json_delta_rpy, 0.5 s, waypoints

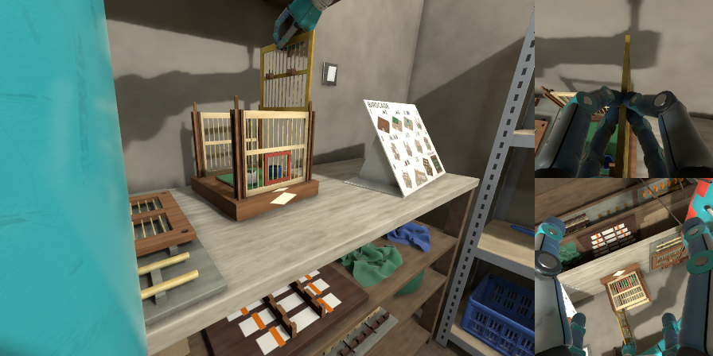R 368 -203 295, -15 62 -77, -39 68 62, 126, tips 0 -73 123, 72 0 123, 0 72 123, -72 0 123. L 543 600 412, -14 84 -52, 68 46 57, 4, tips 0 8 122, 9 0 122, 0 -9 123, -9 0 122. Base. Head 55 16. Camera 131 77 216, 55 79 -28, 82 -57 0

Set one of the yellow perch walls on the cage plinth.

{"right": {"position": {"x": -0.1, "y": -0.1, "z": 0.0}, "thumb": {"thumb_x": 0.0, "thumb_y": 0.1, "thumb_z": 0.0}, "middle": {"middle_x": 0.0, "middle_y": -0.1, "middle_z": 0.0}}, "left": {"position": {"x": 0.0, "y": 5.5, "z": -133.3}, "rotation": {"roll": -1.7, "pitch": -0.2, "yaw": 0.0}, "grip": 0.00, "thumb": {"thumb_x": 2.0, "thumb_y": -25.0, "thumb_z": -18.0}, "index": {"index_x": -36.0, "index_y": -1.0, "index_z": -35.0}, "middle": {"middle_x": 3.0, "middle_y": 37.0, "middle_z": -35.0}, "ring": {"ring_x": 32.0, "ring_y": -1.0, "ring_z": -29.0}}}
